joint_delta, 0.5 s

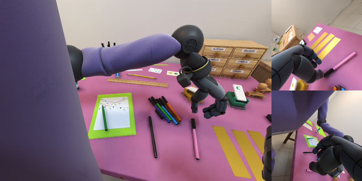R joints 121 13 -141 112 -149 -17 -124, 360 10 927, -6 21 -98, -23 95 21, 23, tips 17 21 105, 26 60 107, 7 60 107. L joints 33 30 -36 102 46 -72 -11, 492 157 819, -3 5 -100, -65 76 5, 15, tips 17 -25 105, 26 -56 107, 7 -56 107. Torso joints 332. Camera 205 73 1068, 44 67 -60, 83 -55 0

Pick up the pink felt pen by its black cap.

R500500500500500500500501t500500500i500500500m500500500 L485502498488496522488501t500499500i500500500m500500500
